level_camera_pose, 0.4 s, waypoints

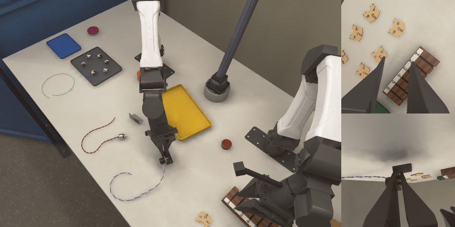R -21 747 365, 24 68 -69, 94 3 35, 9. L 179 649 184, -43 90 -9, 33 25 91, 38. Camera 787, 0 82 57, 100 0 0
R495687341524568431594503535009 L545662296457590491533525591038

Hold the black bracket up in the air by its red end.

R498665345516569429580534550000 L541658302451587495566541563038
